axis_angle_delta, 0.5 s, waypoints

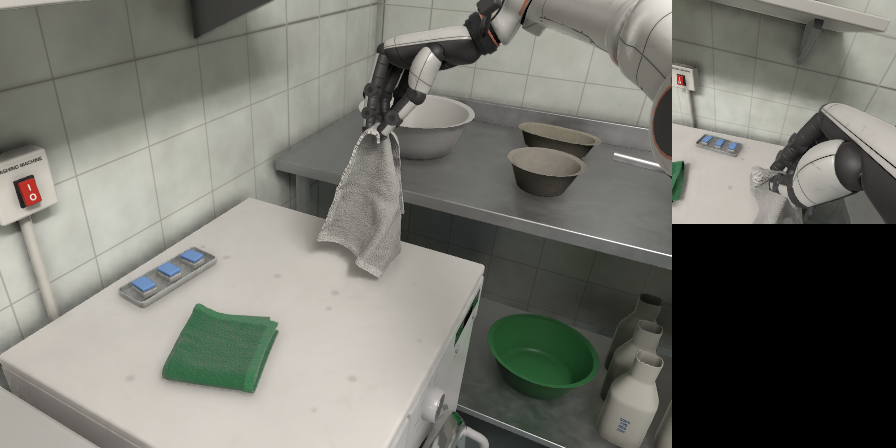R 768 128 268, -14 42 -90, 76 62 18, 0, tips 23 57 177, 30 78 179, 6 70 178, -18 70 172, -40 73 155. Camera -22 363 546, 85 -18 -49, -19 -98 2

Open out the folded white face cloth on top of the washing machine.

position: 0.0 0.0 0.0; thumb: 0.3 3.8 -1.7; index: -0.3 -2.2 -0.9; middle: 0.1 -1.0 -0.5; ring: 0.0 0.0 0.0; little: 0.0 0.0 0.0
